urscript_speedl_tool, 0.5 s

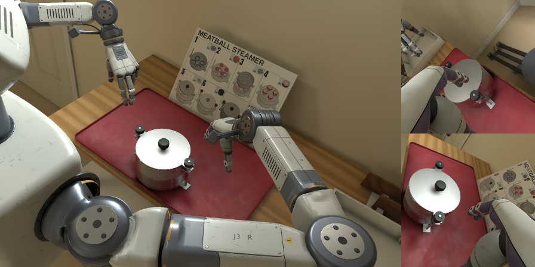R 137 714 643, 0 100 0, -40 0 92, 96, tips 15 -12 123, 24 106 124, 6 106 125, -10 40 66, -21 39 59. L -159 716 861, 0 100 0, -57 0 82, 96, tips 15 12 123, 23 -105 124, 6 -106 125, -10 -40 66, -21 -39 59. Base. Camera 952, 9 71 70, 99 -12 0

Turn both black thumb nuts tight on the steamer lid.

halt
